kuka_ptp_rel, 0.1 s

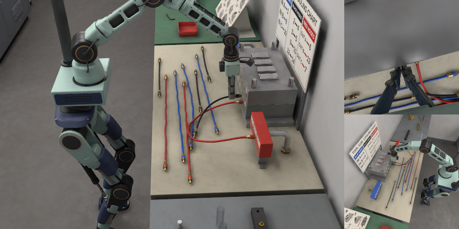R joints -9 51 -18 75 16 53 -12, 649 -24 67, 6 -1 -100, 0 -100 1, 9. Torso joints 387. Base. Camera 384 -1483 1095, 0 79 -61, 100 -2 -3

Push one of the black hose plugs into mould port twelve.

PTP_REL {A1 0.28, A2 0.53, A3 0.13, A4 -1.30, A5 0.08, A6 0.54, A7 0.02}
GRIP(0.0)
